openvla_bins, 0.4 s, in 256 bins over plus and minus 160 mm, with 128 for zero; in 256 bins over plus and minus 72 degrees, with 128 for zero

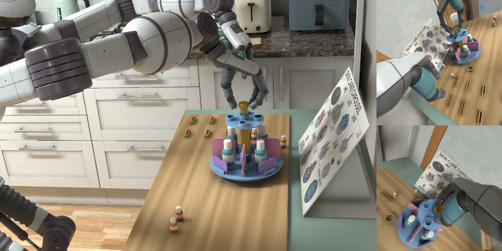R 158 -67 1500, 8 90 42, 100 -7 -2, 34, tips 21 31 153, 33 85 155, 9 85 155. L 172 -183 1777, 9 90 42, -57 -30 76, 19, tips 22 -30 153, 23 -86 155, 9 -54 93. Base. Camera 821, -8 -90 -42

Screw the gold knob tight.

128 128 128 124 90 109 72 128 128 128 128 128 128 128 128 128 128 128 128 128 128 128 42 128 128 128 128 128 128 128 128 128 128 128 128
